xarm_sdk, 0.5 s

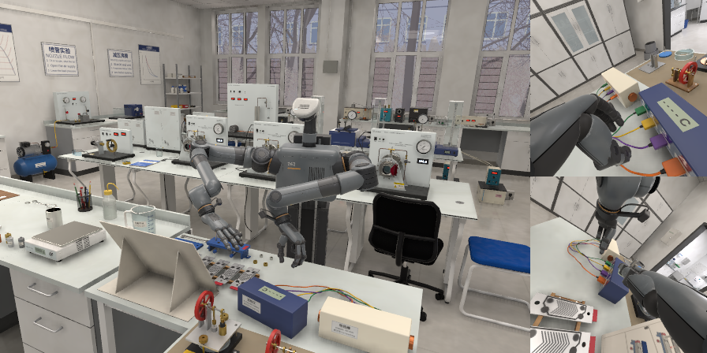R 532 -257 160, 10 14 -99, 57 81 17, 28, tips 58 103 74, 33 142 96, 6 154 101, -22 144 97. L 558 -2 148, 24 -11 -97, -36 -93 1, 35, tips 16 -21 123, 26 -73 124, 6 -73 124, -13 -40 65. Base. Camera 1738 170 780, -94 -21 -26, -22 97 2
right.set_servo_cartesian([531.8, -257.3, 160.2, 170.1, 0.0, 144.8])
right.set_gripper_position(251)
right.move_thumb(57.7, 103.2, 73.8)
right.move_index(33.3, 142.4, 96.2)
right.move_middle(5.6, 153.8, 100.8)
right.move_ring(-21.8, 144.0, 97.5)
left.set_servo_cartesian([558.1, -1.7, 147.8, 179.1, -15.1, -20.8])
left.set_gripper_position(314)
left.move_thumb(16.4, -20.9, 123.2)
left.move_index(25.9, -72.7, 124.4)
left.move_middle(5.6, -73.0, 124.1)
left.move_ring(-13.1, -40.1, 65.3)
base.move(0.0, 0.0, 0.0)

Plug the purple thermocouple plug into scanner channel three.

right.set_servo_cartesian([532.2, -257.9, 159.7, 170.1, -0.1, 144.8])
right.set_gripper_position(248)
right.move_thumb(57.7, 103.1, 73.8)
right.move_index(33.7, 142.5, 96.9)
right.move_middle(5.6, 152.8, 101.8)
right.move_ring(-22.0, 144.1, 97.3)
left.set_servo_cartesian([545.7, 3.9, 157.8, 179.4, -17.6, -20.9])
left.move_thumb(16.9, -21.1, 123.2)
left.move_index(26.4, -72.8, 124.4)
left.move_middle(5.6, -72.9, 123.8)
left.move_ring(-13.2, -40.1, 66.5)
base.move(-0.1, 0.0, 0.0)
